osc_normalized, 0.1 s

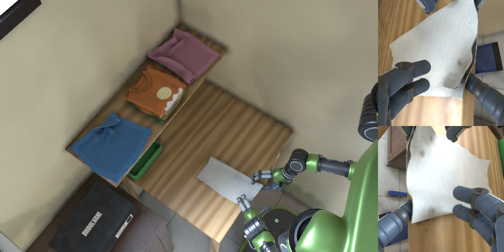R 318 -66 832, 65 53 -55, 64 1 77, 35, tips 0 -32 146, 12 22 147, -12 20 147. L 320 34 831, 65 -53 -54, -64 0 -77, 35, tips 0 32 146, 12 -20 147, -12 -20 147. Base. Camera 204 497 2493, 29 -34 -90, -81 -58 -4

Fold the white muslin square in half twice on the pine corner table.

[-0.006, 0.001, -0.006, 0.000, 0.000, 0.000, 0.52, 0.000, 0.000, 0.000, 0.000, -0.009, 0.000, 0.000, -0.010, 0.000, -0.005, -0.001, -0.008, 0.000, 0.000, 0.000, 0.53, 0.000, 0.000, 0.000, 0.000, 0.010, 0.000, 0.000, 0.010, 0.000, 0.000, 0.000, 0.000]
